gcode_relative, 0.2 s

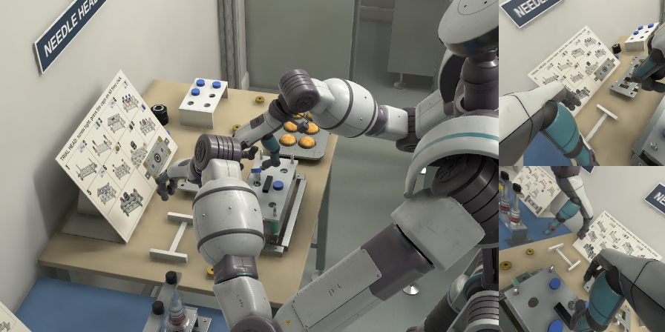R 559 -129 157, 2 0 -100, 91 42 1, 28, tips 24 25 133, 25 92 135, 8 54 93. L 656 52 164, 0 0 -100, -96 27 0, 119, tips 22 14 152, 30 -130 153, 6 -130 155. Base. Camera 41 1201 1349, 28 -72 -64, -94 -35 -3

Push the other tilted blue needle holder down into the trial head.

T1 G91 G1 X4.6 Y-22.8 Z1.1 A0.0 B-0.1 C0.5 S27.6
